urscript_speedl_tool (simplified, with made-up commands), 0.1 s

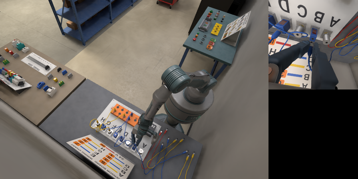R 76 1149 278, -22 88 -42, 86 -3 -52, 12. Base. Camera 1254, 4 84 55, 100 -5 0

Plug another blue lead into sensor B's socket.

speedl(in_tool([0.037, 0.007, 0.046, -0.08, -0.18, 0.04]), a=5)
rq_move(255)
set_base([0.000, 0.000, 0.00])
